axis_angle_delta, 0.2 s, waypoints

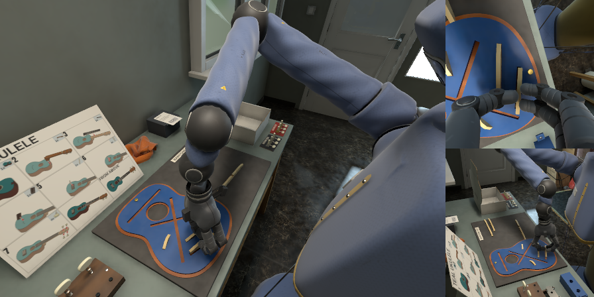R 395 254 44, -12 2 -99, -98 17 12, 1, tips 0 -14 159, 15 10 160, -15 10 160. Base. Camera 171 483 625, 49 -62 -62, -76 -65 6

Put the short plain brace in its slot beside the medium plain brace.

position: 0.0 -0.1 -0.7; rotation: 0.46 0.89 0.01 0.1; gripper: 0.0; thumb: 0.0 0.4 -0.2; index: 0.0 -0.4 -0.2; middle: 0.0 -0.4 -0.2
base: 0.0 0.0 0.0
